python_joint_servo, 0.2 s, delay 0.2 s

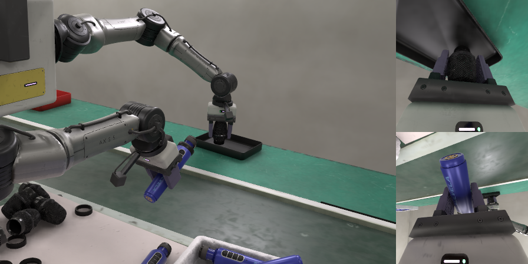R joints 75 18 -87 102 75 -61 1, 471 86 134, 6 50 -87, -99 12 0, 36. L joints 42 94 -72 91 94 -61 114, 329 660 50, 0 0 -100, -88 -47 0, 52. Torso joints 279. Camera 985 -750 581, -44 84 -32, 87 48 7
right.servo_j([1.311, 0.312, -1.519, 1.781, 1.314, -1.069, 0.011])
right.gripper.move(0.036)
left.servo_j([0.735, 1.646, -1.251, 1.582, 1.634, -1.059, 1.989])
left.gripper.move(0.052)
torso.move(0.279)

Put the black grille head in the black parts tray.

right.gripper.move(0.000)
left.servo_j([0.724, 1.635, -1.259, 1.571, 1.631, -1.040, 1.989])
left.gripper.move(0.072)
